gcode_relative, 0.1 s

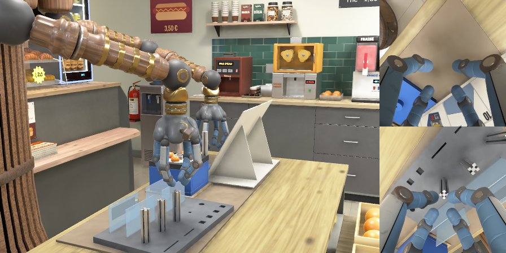R 693 -374 147, 0 0 -100, -94 35 0, 28, tips 0 -24 178, 24 0 178, 0 24 178, -24 0 179. L 720 330 87, 0 0 -100, 27 96 0, 54, tips 0 36 179, 37 0 179, 0 -37 179, -36 0 179. Base. Camera 890 -1460 493, -14 97 -18, 99 14 -1

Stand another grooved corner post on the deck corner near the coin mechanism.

T1 G91 G1 X0.7 Y-1.4 Z-7.6 A0.0 B0.0 C0.0 S28.1
T2 G91 G1 X0.0 Y0.0 Z0.0 A0.0 B0.0 C0.0 S53.8
